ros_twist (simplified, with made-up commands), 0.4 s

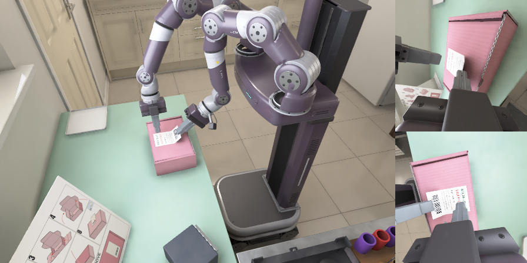R 493 -5 125, -2 25 -97, 100 7 0, 0. L 404 4 100, 77 4 -63, -63 -4 -78, 0. Base. Camera 469 799 833, -13 -72 -68, -98 20 -3

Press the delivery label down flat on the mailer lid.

right_twist: {linear: {x: -0.002, y: 0.017, z: -0.011}, angular: {x: 0.44, y: 0.03, z: 0.00}}
right_gripper: {position: 0.000}
left_twist: {linear: {x: 0.000, y: 0.000, z: 0.000}, angular: {x: 0.00, y: 0.00, z: 0.00}}
left_gripper: {position: 0.000}
cmd_vel: {linear: {x: 0.000, y: 0.000}, angular: {z: 0.000}}
